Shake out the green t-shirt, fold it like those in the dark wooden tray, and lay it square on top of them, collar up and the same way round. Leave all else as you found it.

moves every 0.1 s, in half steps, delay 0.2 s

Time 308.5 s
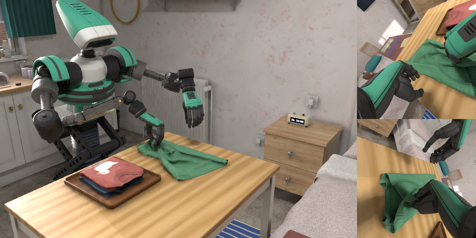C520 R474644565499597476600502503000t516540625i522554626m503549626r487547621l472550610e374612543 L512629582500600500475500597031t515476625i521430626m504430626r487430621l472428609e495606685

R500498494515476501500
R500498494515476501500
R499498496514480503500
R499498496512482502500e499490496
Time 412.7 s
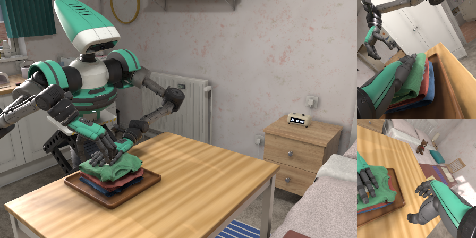C520 R437612470500600500600500502063t515508624i521586625m504586625r488586622l472588609e346596504 L434652518477587457542549576029t555396574i527357597m505347602r482355598l461380589e494615632

L500512500l499497496
L499510502l499497495
L500508500l499496495
L500506500502500501500l499496494
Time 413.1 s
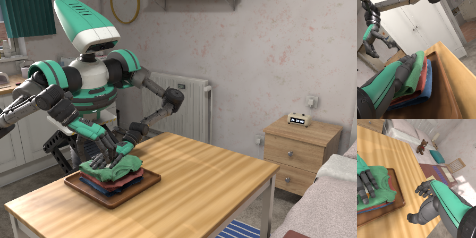C520 R437612470500600500600500502063t515508624i521586625m504586625r488586622l472588609e346596504 L434655518477587457542549576029t555396574i527357597m505347602r482355597l461379588e494617632

L500504500l499497495
Ll499498495
Ll499498495
L500502500r500501501l499497494
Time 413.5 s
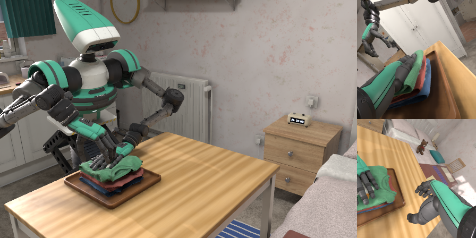C520 R437612470500600500600500502063t515508624i521586625m504586625r488586622l472588609e346596504 L434656518477587457542549576029t555396574i527356597m505347602r482355597l460376584e493617632

Lt501500500l499497493
Ll499497493
Ll499497493
Lt502501500l500498496
Lt501501500r500501502l500501502
Lt500501500l500503504
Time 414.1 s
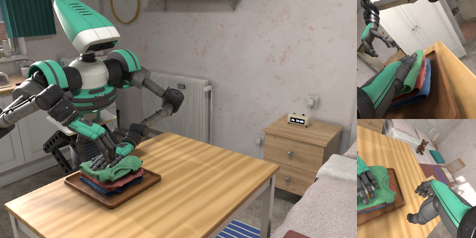C520 R437612470500600500600500502063t515508624i521586625m504586625r488586622l472588609e346596504 L434656518477587457542549576029t556396574i527356597m505347602r482355597l459373579e493617632

Lt499500500r500502502l500502503
Lr500501500l500502502
Ll501503503
Lr500501501
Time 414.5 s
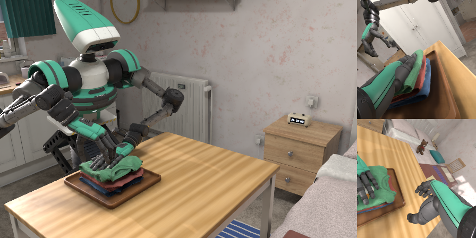C520 R437612470500600500600500502063t515508624i521586625m504586625r488586622l472588609e346596504 L434656518476587457542549576030t556397574i527356597m505346602r483355598l459375582e493617632

Ll501503503
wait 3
Lr499501501
hold
hold
Ll500500501
hold
Lr500500501
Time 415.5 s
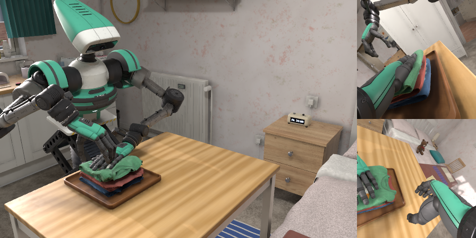C520 R437612470500600500600500502063t515508624i521586625m504586625r488586622l472588609e346596504 L434656518477587457542549576030t556396574i527356597m505346602r482356598l460378585e493617632

Lt499499500r501500500l500501502
Lt498499500
Lt497499500r500501501l499501501
Lr500501500l499499499
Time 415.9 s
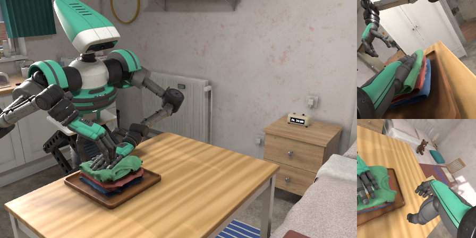C520 R437612470500600500600500502063t515508624i521586625m504586625r488586622l472588609e346596504 L434656518477587457542549576029t556396574i527356597m505346602r482355598l460377585e493617632

Lr500501500l499499499
Lr500500499
Lr500500498l500499498
Lt499500500r499497493
L500500500r500500497
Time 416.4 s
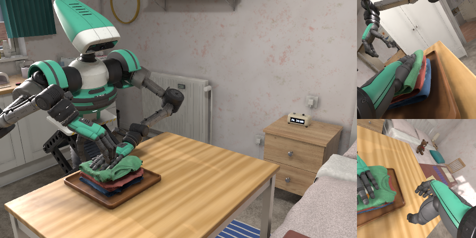C520 R437612470500600500600500502063t515508624i521586625m504586625r488586622l472588609e346596504 L434655518477587457542549576029t553395574i527356597m505347602r483358601l460377585e493617632

L500492500t499500500r500497493l499500498
L500482500r500498495
L500472500t499500500r500497498l500500498
L499462502t502500500r500498499l500498496
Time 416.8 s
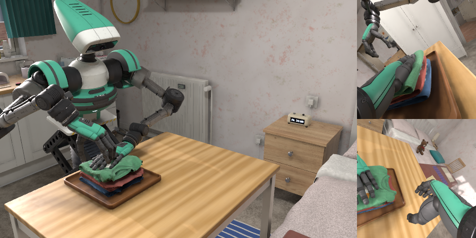C520 R437612470500600500600500502063t515508624i521586625m504586625r488586622l472588609e346596504 L434655518476587457542549576029t552395574i527356597m505346602r482355595l460378586e493617632

L499452502l500498497
L501448503t503501500r500502504l500498498
L503442503503496499500t502501500
L509442503508492496500t502501500l500498498
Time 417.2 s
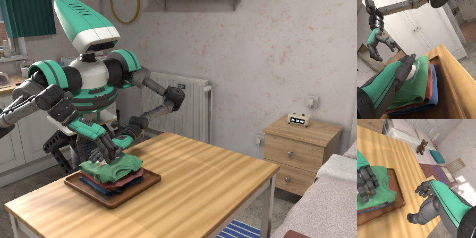C520 R437612470500600500600500502063t515508624i521586625m504586625r488586622l472588609e346596504 L434647518476587457542549577029t553395574i527356597m505347602r482352593l460378587e495614632

L518448504510486495500l500498498
L528454504513484494500r500501501l500499498
L539458504515484495500
L546460502515484495500
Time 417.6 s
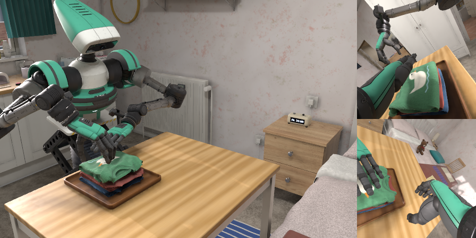C520 R437612470500600500600500502063t515508624i521586625m504586625r488586622l472588609e346596504 L436636519481590460537544582030t555396574i527356597m505347602r482355597l460377585e496611631

L551464501515482495500l500499499
L551466501515482495500
L551468501515482495500l499498498
L546468502515484495500l499499498
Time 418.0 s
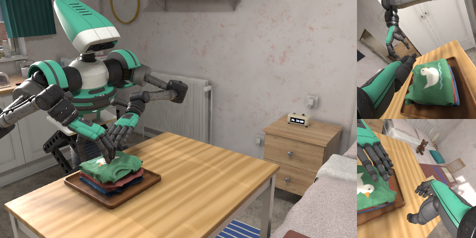C520 R437612470500600500600500502063t515508624i521586625m504586625r488586622l472588609e346596504 L446628520489594468528533590030t555396574i527356597m505347602r482355598l461378586e499605631

L546468502516484497500l499499498
L544468501516484497500
L547470500518484498500l500499498e504460489
L545472499518484498500
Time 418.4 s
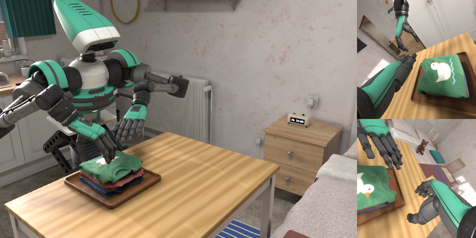C520 R437612470500600500600500502063t515508624i521586625m504586625r488586622l472588609e346596504 L457622520495597478517522596030t555396574i527356597m505347602r482355598l460378586e500598629

L547474500516484497500
L545476499515486499500l500498498
L543478499513486498500
L536482500511488498500
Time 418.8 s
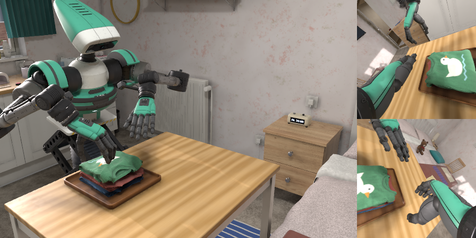C520 R437612470500600500600500502063t515508624i521586625m504586625r488586622l472588609e346596504 L467616521498599489506511599030t555396574i527356597m505347602r482355598l460379588e501591627

L530486500510490497500l499498498
L522490499509492499500
L517492500506494500500
L511496500l500499498
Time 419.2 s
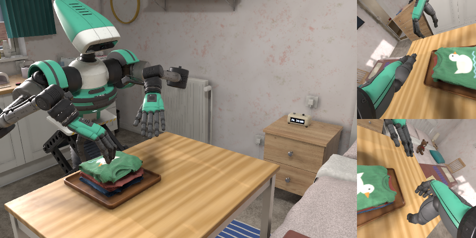C520 R437612470500600500600500502063t515508624i521586625m504586625r488586622l472588609e346596504 L474613521500600497498503600030t555396574i527356597m505347602r482355598l460377585e500587625

hold
L502498501501500498500
Ll500499499
hold
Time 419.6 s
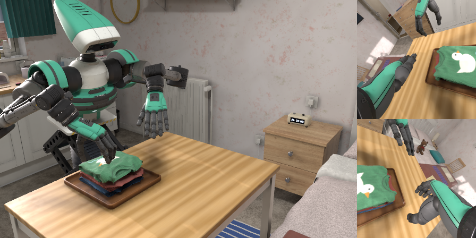C520 R437612470500600500600500502063t515508624i521586625m504586625r488586622l472588609e346596504 L476612521500600499496501600030t555396574i527356597m505347602r482355598l460378586e500586624

hold
Ll500498498
hold
hold
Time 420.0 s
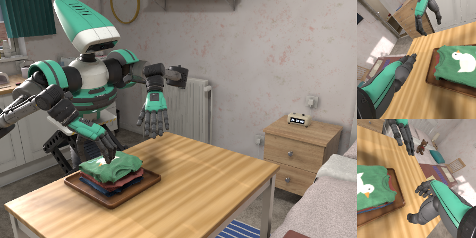C520 R437612470500600500600500502063t515508624i521586625m504586625r488586622l472588609e346596504 L476612521500600500496500600030t555396574i527356597m505347602r482355598l460377585e500585624

hold
hold
hold
hold
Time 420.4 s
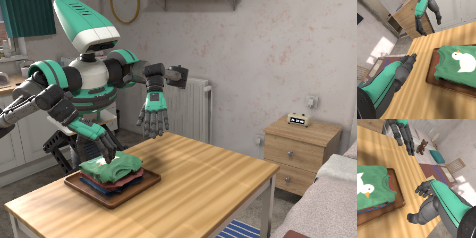C520 R437612470500600500600500502063t515508624i521586625m504586625r488586622l472588609e346596504 L476612521500600500496500600030t555396574i527356597m505347602r482355598l460376585e500585624

hold
hold
hold
hold
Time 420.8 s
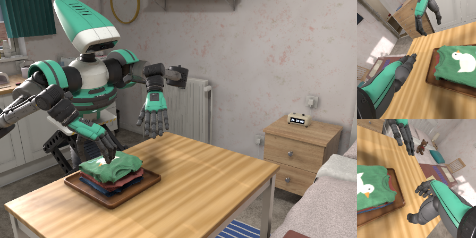C520 R437612470500600500600500502063t515508624i521586625m504586625r488586622l472588609e346596504 L476612521500600500496500600030t555396574i527356597m505347602r482355598l460376585e500585624

done
